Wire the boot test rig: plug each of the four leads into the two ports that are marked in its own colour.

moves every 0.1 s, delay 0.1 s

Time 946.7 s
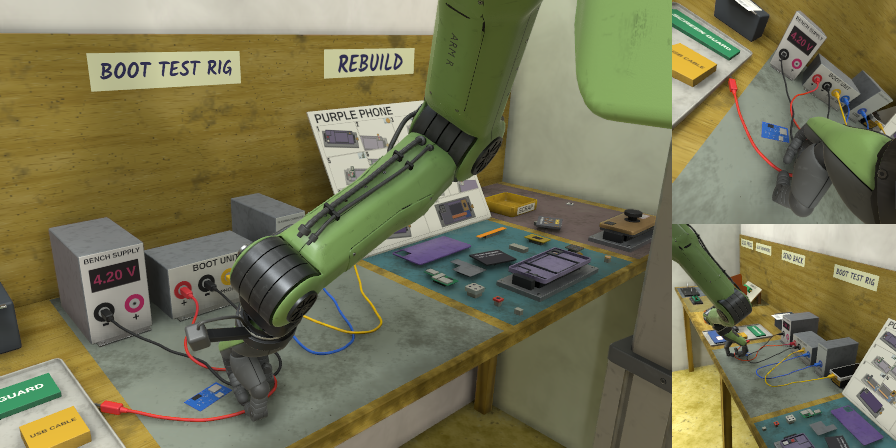C519 R477610389508599494454509588004t517533607i518561608m507543574r490540566e538530414

R497481497502499502500t500491502
R497478500503503502500
R496482503504509503500t499497499
R489486503503514505500t500499498
R481490501502515508500
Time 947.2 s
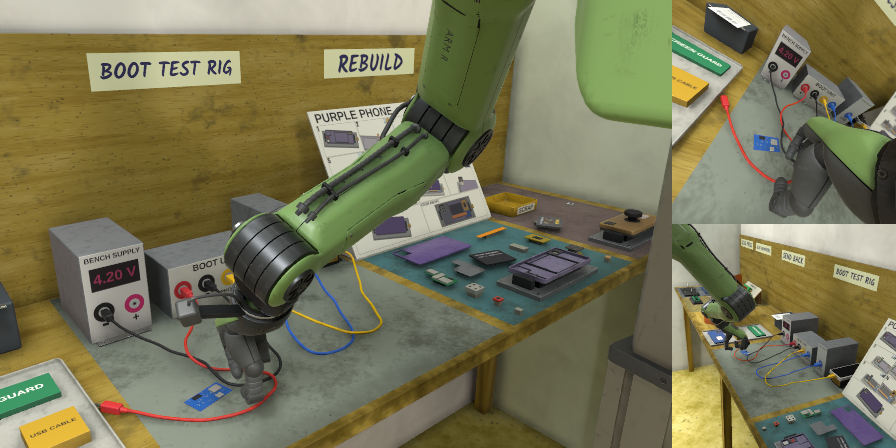C519 R475602390504600498460503592016t517524607i517569608m507543574r490540566e536528416

R476493499500516509500
R474494499500516509500
R473495499499516509500
R472495499499515510500
R473496499499515509500
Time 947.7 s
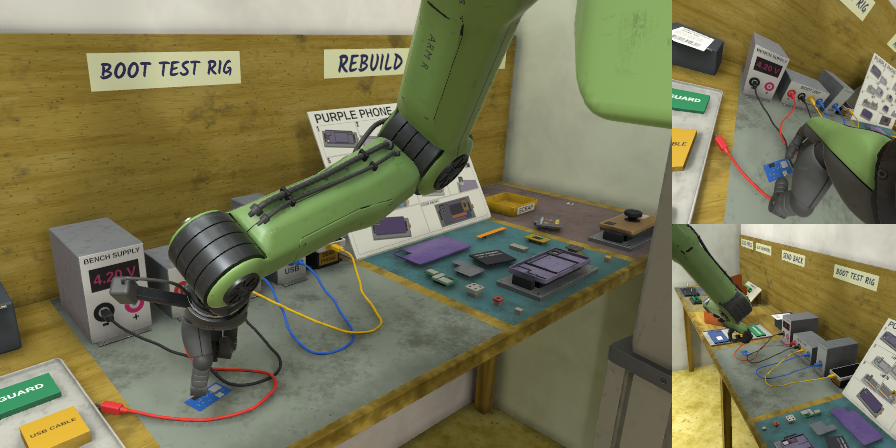C519 R460598389485599499490500600017t517524606i517569608m507543574r490540566e526535409

R476497500499514508500
R480498500499511507500
R486499501499508505500
R493499501500505503500
hold
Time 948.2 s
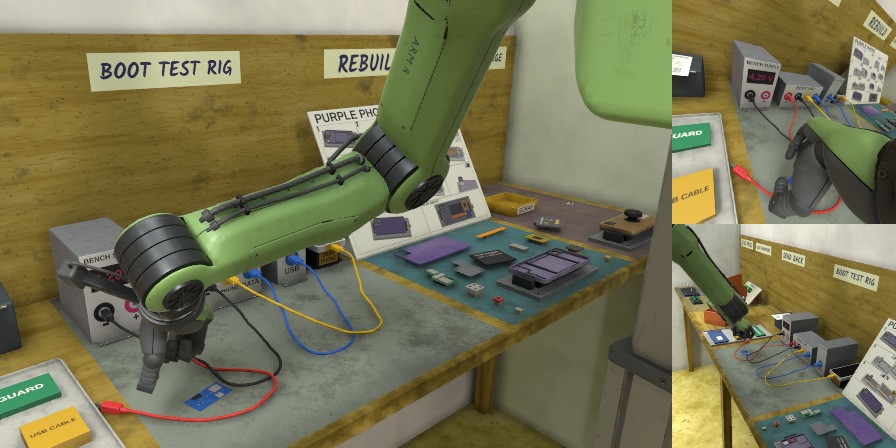C519 R451597389475597501508501600017t517524606i517569608m507543574r490540566e521538405

R500500500500500500500
R500500500
R500501500t500504500i500496500
R498506498500499496500t500505500i500495500
R496513495500499492500i500495500
R495516494500499490500
R495518494500499489500t500502500
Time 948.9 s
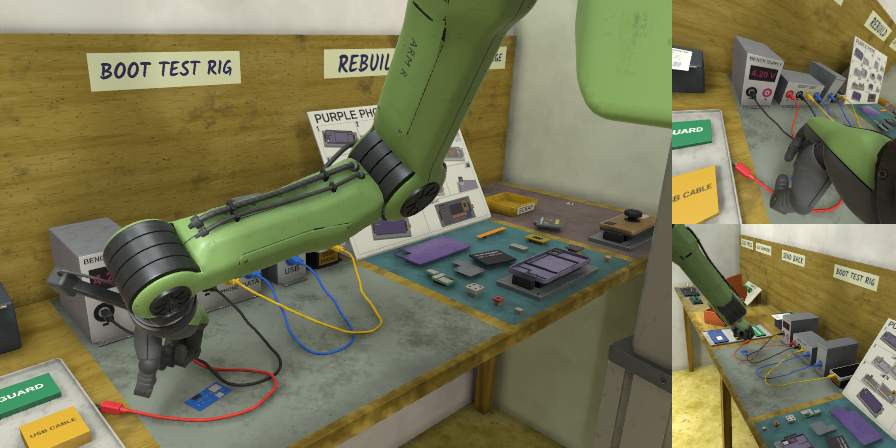C519 R450600388480598501508501600010t517528606i517565608m507543574r490540566e519540402

R495518497500499488500t500497500
R496517498500499487500t500500499i501496498m500500499r500500499
R497515500500500488500t500499500i500499500m499500500r499500500
R499511501501502491500t500503499i500497499m500500499r500500499
R500506504501505499500t500502501i499502501m500500501r500500501
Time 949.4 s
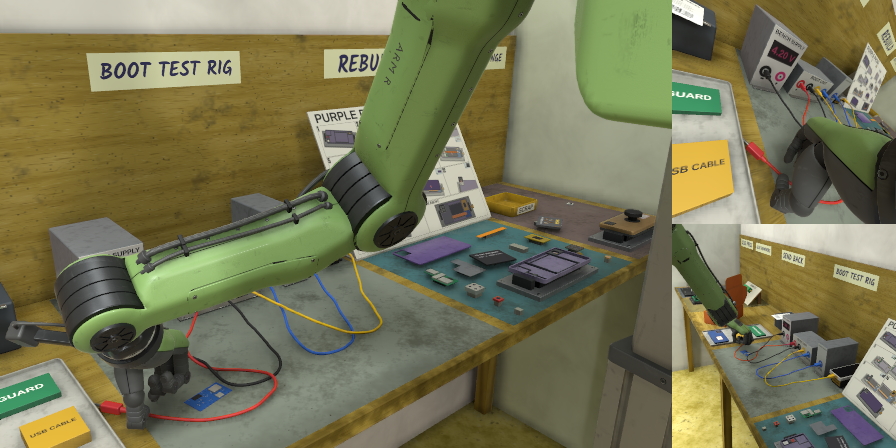C519 R449610387503600501507499600009t517529606i518562607m506543574r490540566e511545390

R500502506501507507500
R500500509501508511500
R498500509502509511500i500501500
R498500509502510510500
R497500509502510509500
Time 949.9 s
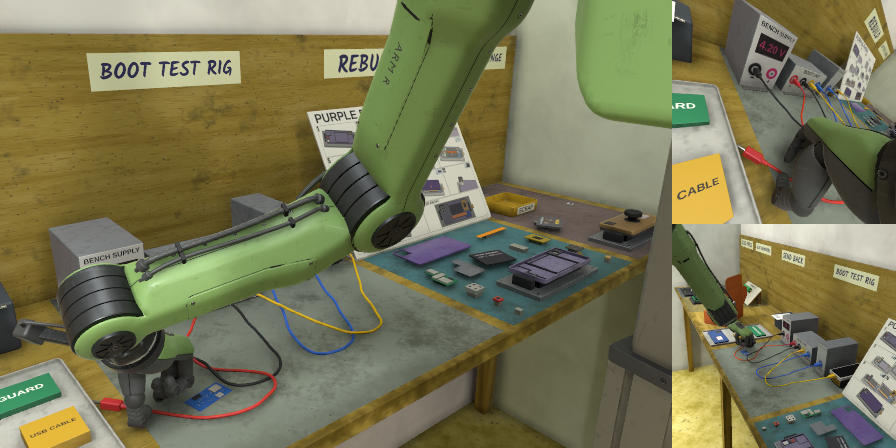C519 R448611391491600503521498598008t517530607i518564608m506543575r490540567e512544392

R497500509502511509500
R498500509502511508500
R498500508502511508500
R497500508502511507500
R497500507502510505500
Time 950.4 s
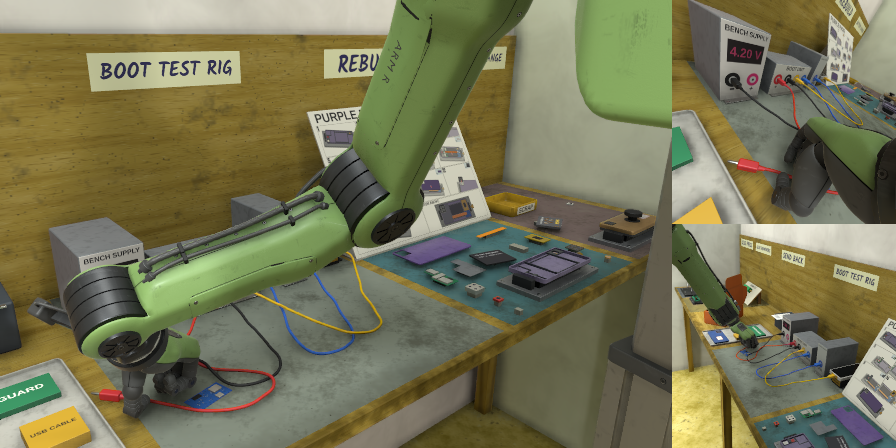C519 R446611395477597510540500592008t517531607i518564608m506543575r490540567e512544393

R497500505502508504500
R498500503
hold
R500500500500500500500t500499500
hold
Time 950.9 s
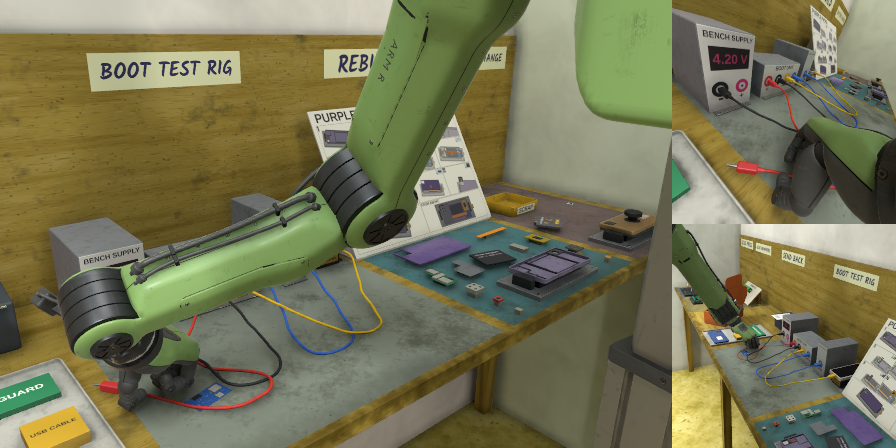C519 R444611397474595514548500588008t517531607i518564608m506543575r490540567e510544392

hold
R498498498499496499500
R495497497499491498500
R493498501499489498500
R492499504499488499500
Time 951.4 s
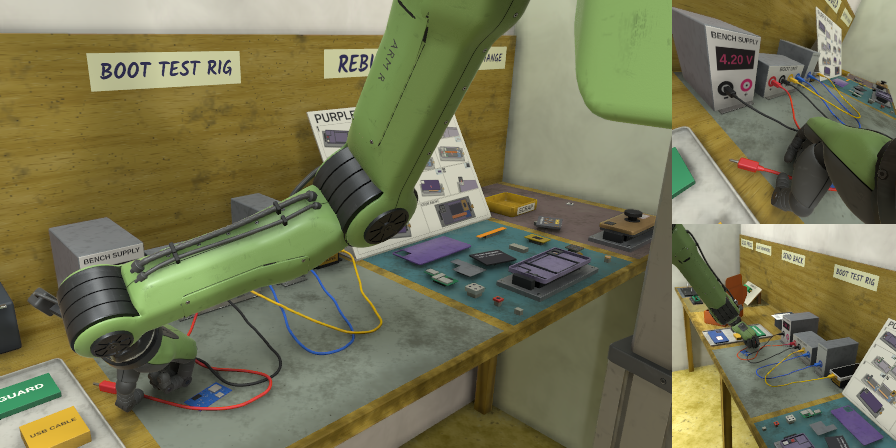C519 R443610396475596511541501591008t517530607i518564608m506543575r490540567e511543394

R490499504499487499500
R488499502499487499500
R489501502499490499500
R492502502499492499500
hold
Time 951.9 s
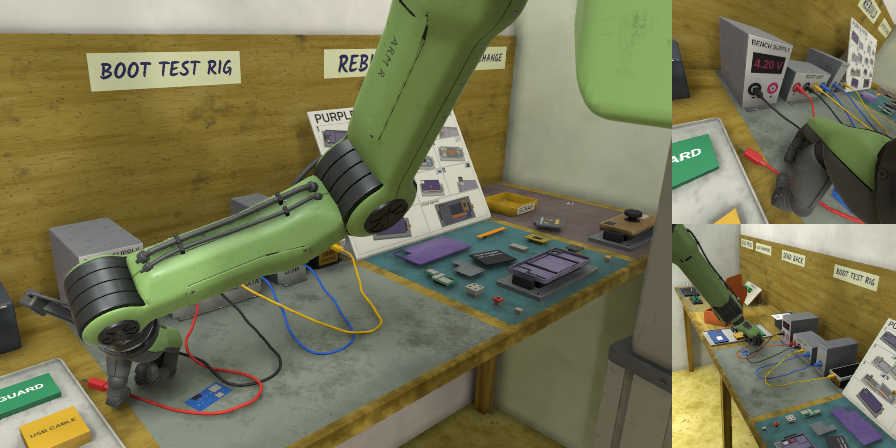C519 R438610398475597504522502598008t517530607i518564608m506543575r490540567e510541396

R499500501500498500500
hold
hold
R501502500
R501503500t500504500i500496500
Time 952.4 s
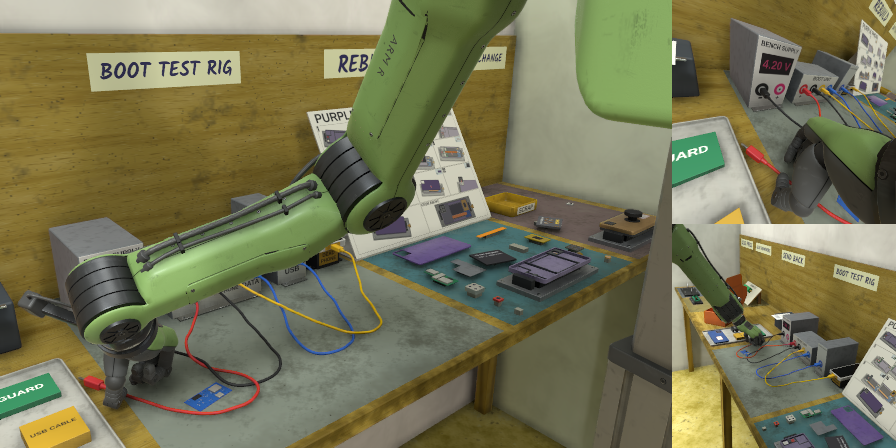C519 R437610398475597503518502598008t517530607i518564608m506543575r490540567e510541396

Rt500505500i500495500
hold
Ri500495500
Ri500495500
Rt500501500
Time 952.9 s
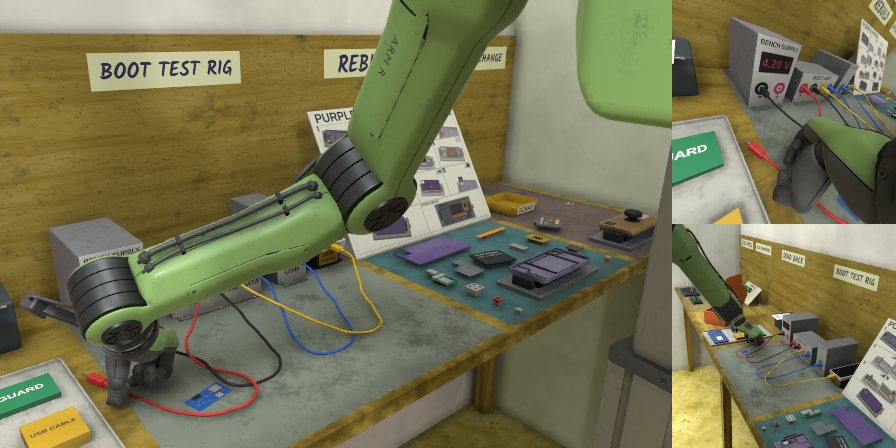C519 R437611398475597503518502598001t517535606i518558608m506543575r490540567e510541396

Rt500502500i500495500
Rt500503500i500495500
Rt500503500
Rt500503500i501496499
Rt500503500i501496499
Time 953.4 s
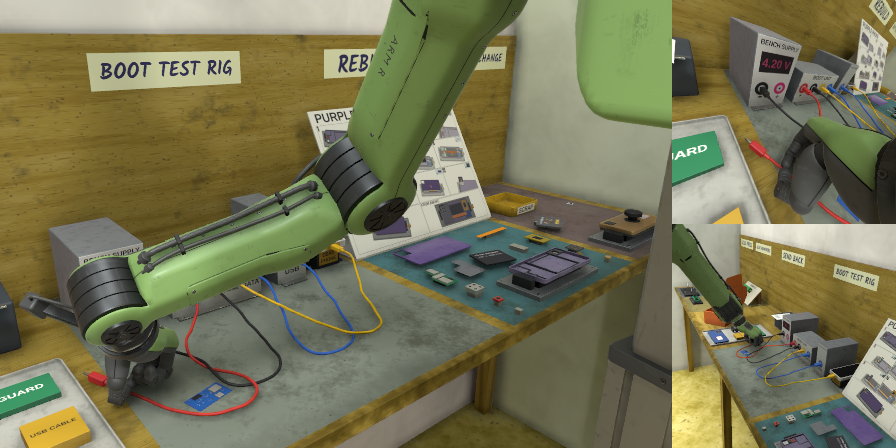C519 R437611398475597503518502598000t518537606i519552608m506543574r490540567e510541396

Rt500504500
Rt500500499i500499499r500500499
Rt500503498i500496497m500500498r500500498
Rt501506497i501493496m500500497r500500497
Rt501508497i502493496m500500497r500500497
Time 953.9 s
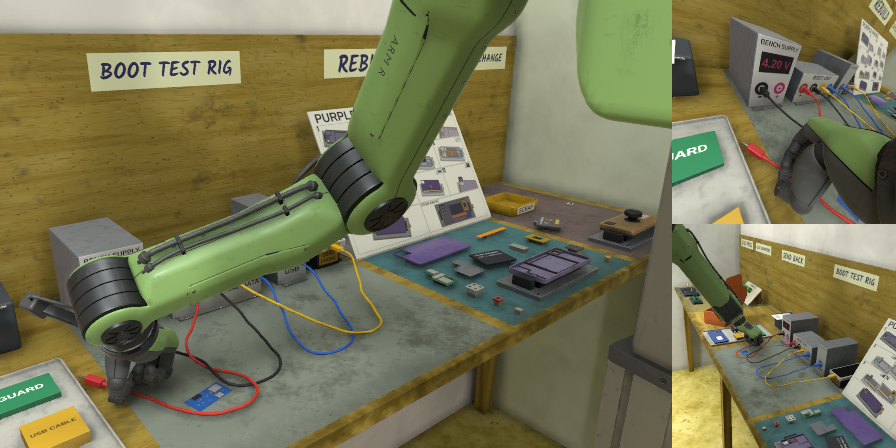C519 R437611398475597503518502598000t518538606i519551608m506543574r490540566e510541396

R500501500m500500497r500500497
Rm500500497r500500497
Rm500500497r500500497
Ri496494496m500500497r500500497
Rm500500497r500501497
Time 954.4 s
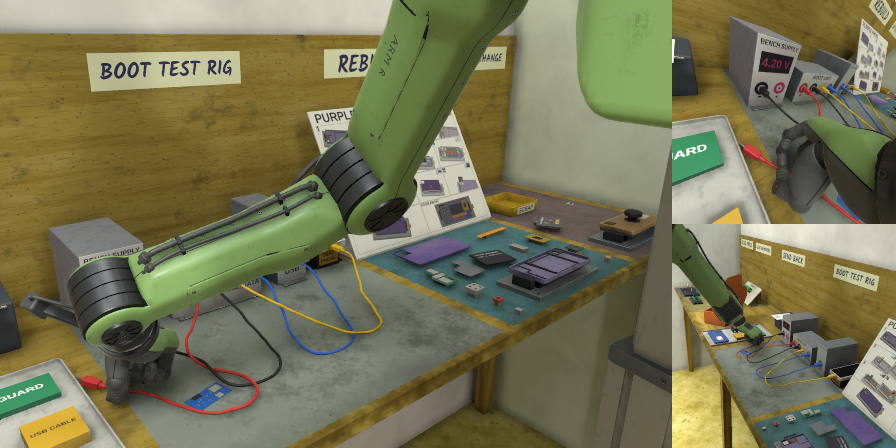C519 R437611398475597503519502598000t520538606i525550608m506543569r490540561e510541396

Rm500500497r500501497
Rm500500497
Rt499507496m500500497r500501498
R502499500i498493495m500501498
R508495497500500503500r500501499
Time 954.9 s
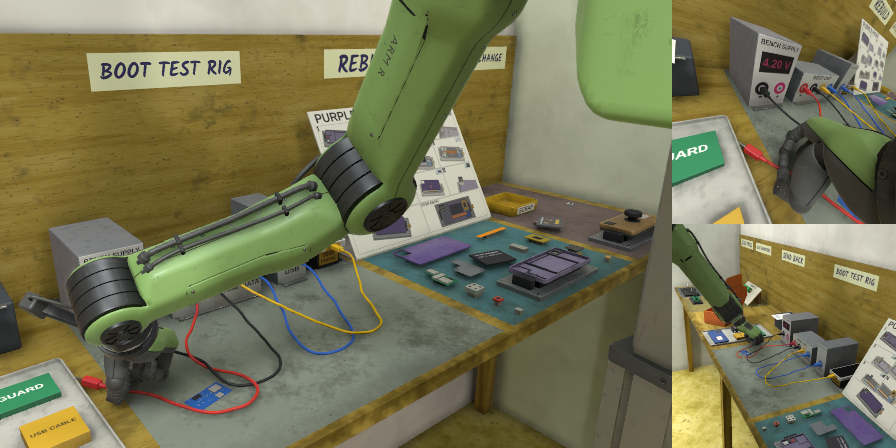C519 R437611398475597503518502598000t519538606i523551608m507543564r490542557e510541396

R516491493499500506500m500501499r500501499
R522491491498499504500t499505497i497495497m500501499
R524494489499497500500t498503498i496497498m500501500r500501500
R524497489499496497500m500500501r500500502
R524499489499497496500m500499502
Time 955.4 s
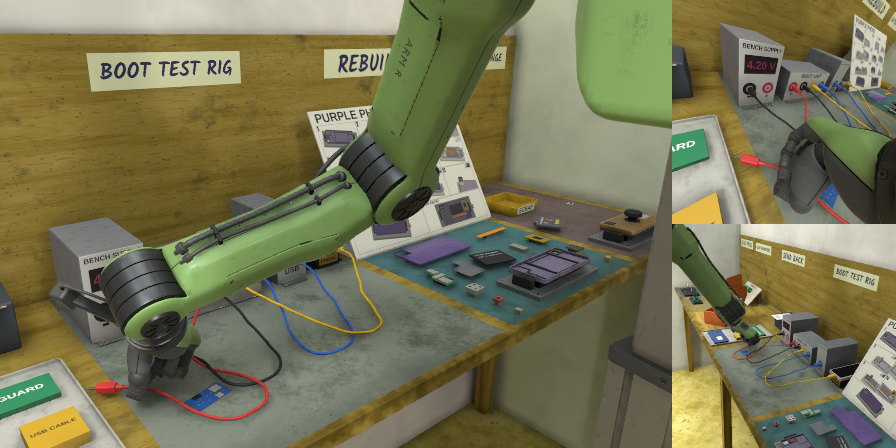C519 R447607394471596500516504599000t518538606i520551609m506545563r490543556e520540402

R524500488499498494500m500499502r500499502
R523500486499498493500m500500502
R521501484499497491500
R518503482499495489500
R510505481499494487500
